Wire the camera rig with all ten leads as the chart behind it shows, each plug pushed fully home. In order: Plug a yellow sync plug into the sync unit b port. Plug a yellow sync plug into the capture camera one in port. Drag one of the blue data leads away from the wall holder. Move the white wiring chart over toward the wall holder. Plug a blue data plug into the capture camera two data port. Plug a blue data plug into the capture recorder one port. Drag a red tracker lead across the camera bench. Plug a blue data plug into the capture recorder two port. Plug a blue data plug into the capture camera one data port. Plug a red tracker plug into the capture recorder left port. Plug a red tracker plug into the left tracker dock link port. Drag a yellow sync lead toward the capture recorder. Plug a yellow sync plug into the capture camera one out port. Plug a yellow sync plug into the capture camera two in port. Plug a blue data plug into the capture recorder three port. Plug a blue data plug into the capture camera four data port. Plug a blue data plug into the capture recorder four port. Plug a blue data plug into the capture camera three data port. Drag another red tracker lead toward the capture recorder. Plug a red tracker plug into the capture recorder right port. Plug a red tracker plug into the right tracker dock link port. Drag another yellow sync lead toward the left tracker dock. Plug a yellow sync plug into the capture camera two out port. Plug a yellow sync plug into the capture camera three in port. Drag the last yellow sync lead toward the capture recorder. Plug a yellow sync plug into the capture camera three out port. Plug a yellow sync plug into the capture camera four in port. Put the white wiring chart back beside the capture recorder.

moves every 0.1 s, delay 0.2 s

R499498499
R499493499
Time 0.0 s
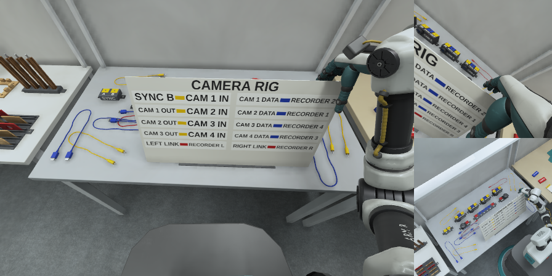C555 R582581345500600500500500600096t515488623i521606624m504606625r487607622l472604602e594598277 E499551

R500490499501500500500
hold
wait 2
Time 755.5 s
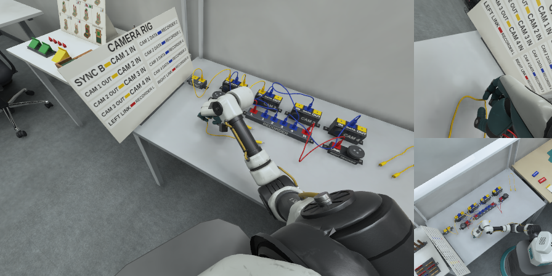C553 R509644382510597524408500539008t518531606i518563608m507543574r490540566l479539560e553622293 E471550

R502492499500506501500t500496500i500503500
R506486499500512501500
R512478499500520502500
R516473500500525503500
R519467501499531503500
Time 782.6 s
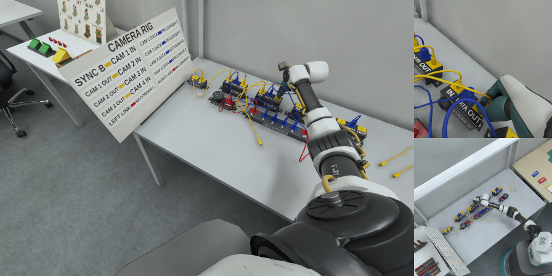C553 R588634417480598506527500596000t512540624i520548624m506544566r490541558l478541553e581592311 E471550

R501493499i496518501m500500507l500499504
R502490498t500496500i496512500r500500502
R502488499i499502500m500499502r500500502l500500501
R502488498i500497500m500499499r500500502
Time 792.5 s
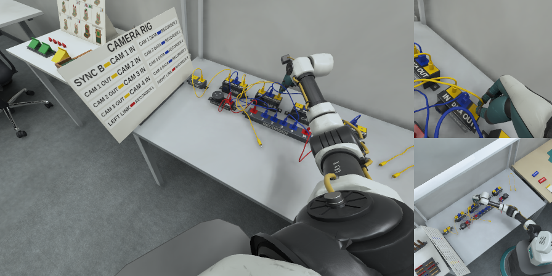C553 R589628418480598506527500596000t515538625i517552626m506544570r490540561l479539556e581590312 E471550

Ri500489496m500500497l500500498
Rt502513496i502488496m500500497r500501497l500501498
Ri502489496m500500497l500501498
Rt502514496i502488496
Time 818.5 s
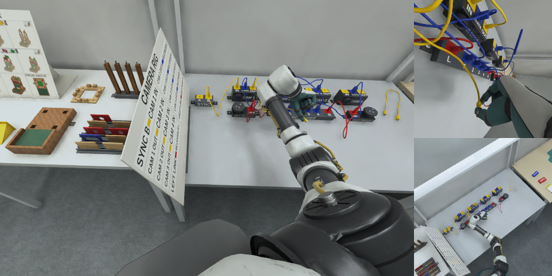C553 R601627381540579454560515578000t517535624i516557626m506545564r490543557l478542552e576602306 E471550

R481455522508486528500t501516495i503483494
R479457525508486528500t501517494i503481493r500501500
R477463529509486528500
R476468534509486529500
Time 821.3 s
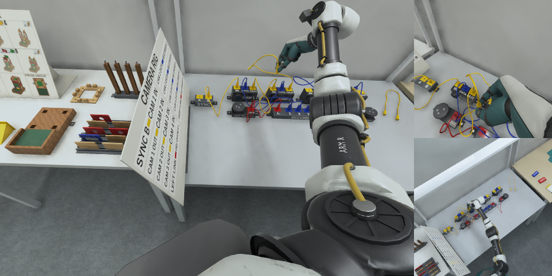C553 R576598415461591485493514599001t515535624i516557626m506545563r490543556l478542551e576573324 E471550

B496470501
B495464501
B495459500
B494456500
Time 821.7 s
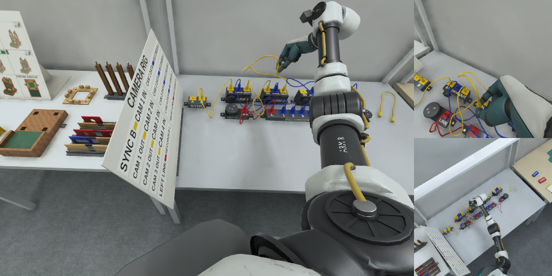C553 R576599415461591485493514599001t515535624i516557626m506545563r490543556l478542551e575573324 E471550

B494454501
B494452501
B494452500
B493452500
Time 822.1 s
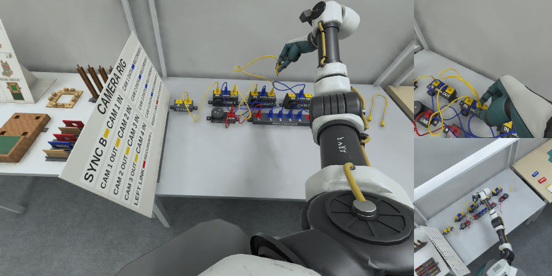C553 R576599415461591484493514599001t515535624i516557626m506545563r490543556l478542551e575573324 E471550

B493454501
B494456501
B495461500
B496465500
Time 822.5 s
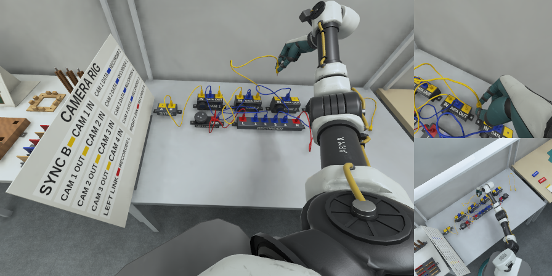C553 R575599415461591484493514599001t515535624i516557626m506545563r490543556l478542551e574573324 E471550

B496471500
B497477501
B498484500
B499491500
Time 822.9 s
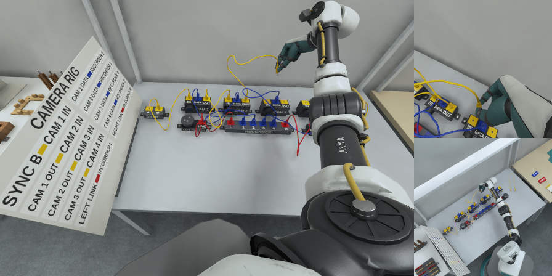C553 R575599415461591484493514599001t515535624i516557626m506545563r490543556l478542551e574573323 E471550

hold
hold
hold
hold
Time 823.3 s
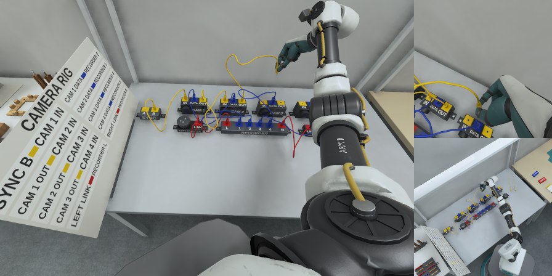C553 R575598415461591484493514599001t515535624i516557626m506545563r490543556l478542551e575573324 E471550

hold
hold
hold
Rt502509498r500499500
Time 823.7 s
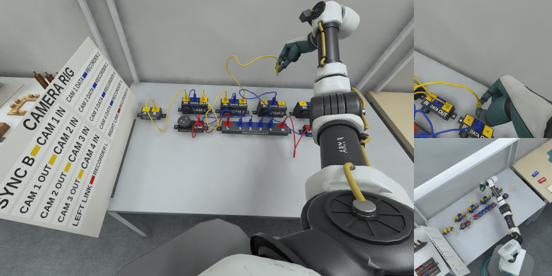C553 R576599415461591484493514599001t515535624i516557626m506545563r490543556l478542551e575573324 E471550

hold
hold
hold
hold
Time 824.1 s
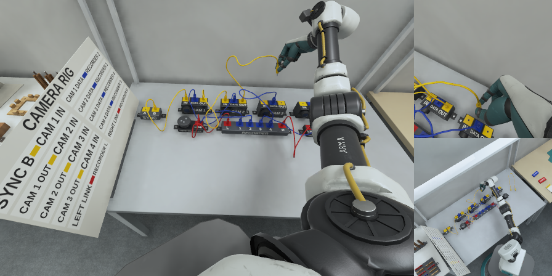C553 R575599415461591484493514599001t515535625i516557626m506545563r490542557l478542551e575573324 E471550

hold
hold
R498510496504498507500
R496523495507497514500
R497536493509496518500t501510497i502490497
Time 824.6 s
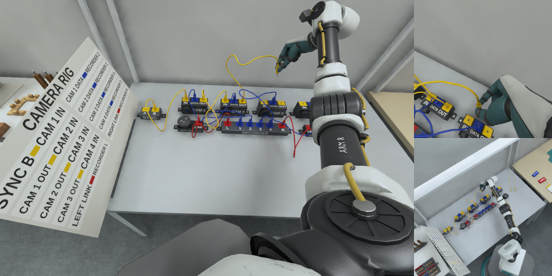C553 R575599415459590485492513599001t516535625i516557626m506545563r490542557l478542552e576574323 E471550

R497538494508497517500t501511496i502488496r500501500
R496538494505498511500t501513495i502487495r500501499
R495533495t501514495i502485494m500500499l501500499
R495527493501500501500t502516494i503484493
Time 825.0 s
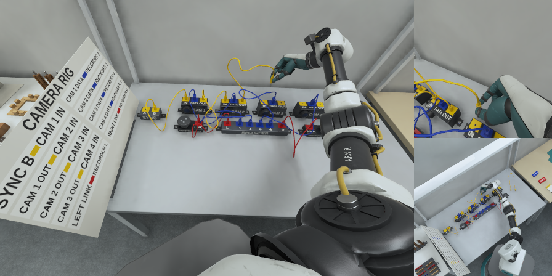C553 R573614414442581491486501599000t515535624i516556626m506545563r490543556l478542552e582579317 E471550

R497521490t501511496i502489496
R500515488t501508498i501492498
R500508489l500500501
R499504492i502490497m500500501
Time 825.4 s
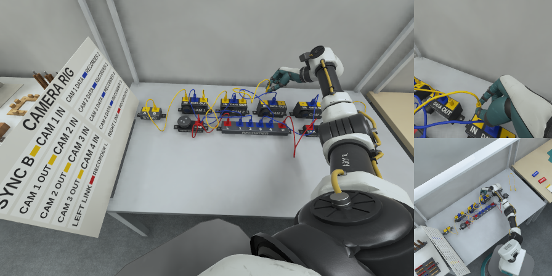C553 R572624411441580492486500599001t515535624i516557626m506545563r490543556l478542551e585583313 E471550

R499500495r500500501
hold
hold
hold
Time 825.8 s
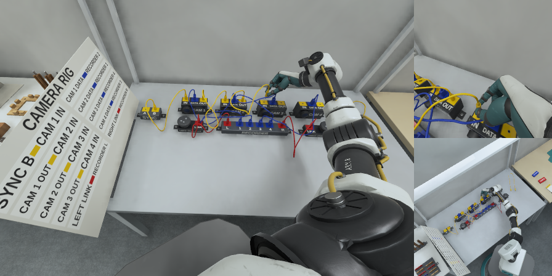C553 R572625410441580492486500599001t515534625i517556626m506545563r490543557l478542551e586584311 E471550

hold
hold
hold
hold
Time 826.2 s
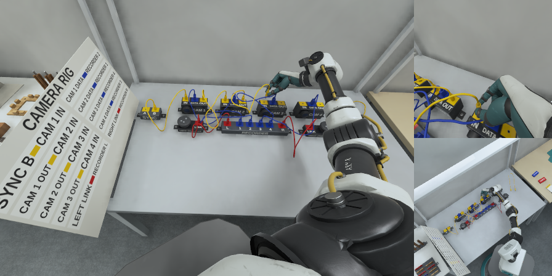C553 R572625410441580492486500599001t515534625i517556626m506545564r490543557l478542552e586584311 E471550

hold
hold
hold
R500504498499501500500
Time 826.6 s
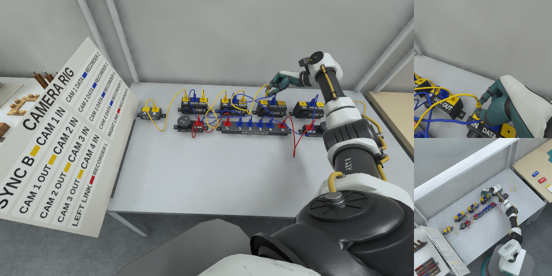C553 R572625410441580492486500599001t515534625i517556626m506545564r490543557l478542552e586584311 E471550

R500509498498501500500
R499510498498500500500
R499507498
R499505498
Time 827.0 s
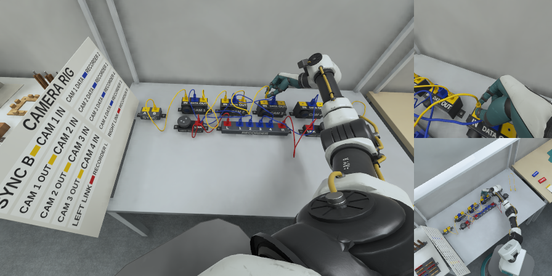C553 R572628410441580491487502599001t516534625i517556626m506545564r490543557l478542552e584584313 E471550

R500504498
R499503498
R499502497
R499501497
